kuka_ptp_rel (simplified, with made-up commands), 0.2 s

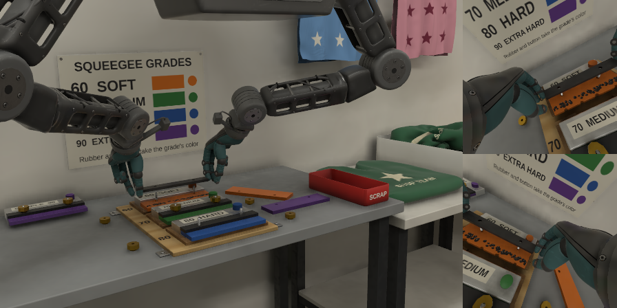R joints -10 40 -60 122 -25 -65 84, 263 -87 917, 1 17 -99, 100 -8 0, 13, tips 15 32 125, 24 61 125, 6 61 125, -10 40 66. L joints -15 45 -49 123 -16 -53 71, 280 122 917, -1 -16 -99, -100 7 0, 13, tips 15 -33 124, 23 -61 125, 6 -61 126, -10 -40 66. Torso joints 576. Base. Camera -773 578 1236, 80 -56 -21, -58 -82 -3

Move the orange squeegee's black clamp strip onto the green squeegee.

R: PTP_REL {A1 -1.42, A2 0.48, A3 -0.56, A4 0.53, A5 -2.23, A6 0.44, A7 1.06}
R: GRIP(13.9)
R: SET_index({index_x 0.2, index_y 0.9, index_z 0.5})
L: PTP_REL {A1 -1.78, A2 0.48, A3 0.16, A4 0.78, A5 -1.63, A6 0.25, A7 1.11}
L: GRIP(13.5)
